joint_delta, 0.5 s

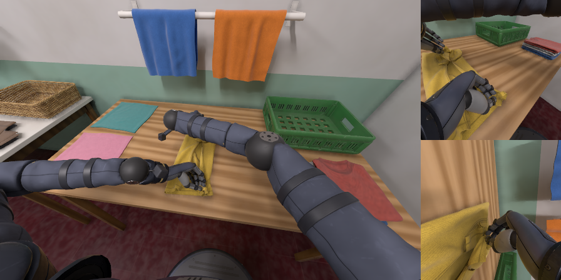R joints 82 -21 -94 47 32 -82 39, 646 128 52, 27 -58 -77, 92 40 3, 0, tips 16 43 123, 21 56 125, 4 55 124, -12 52 122, -27 54 109. L joints 69 69 -95 137 52 -27 71, 360 80 33, -23 -60 -76, -92 38 -2, 0, tips 16 -42 122, 21 -57 125, 4 -56 124, -13 -53 122, -28 -55 109. Torso joints 568. Base. Head 8 45. Camera 131 12 502, 70 10 -71, 14 -99 0

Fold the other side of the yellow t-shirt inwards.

R491523495529492498511500t501508497i499495498m500498499r500500500l500500500 L495496502500491498507500t500493498i500506498m500501499r500500500l500499500 B500500500
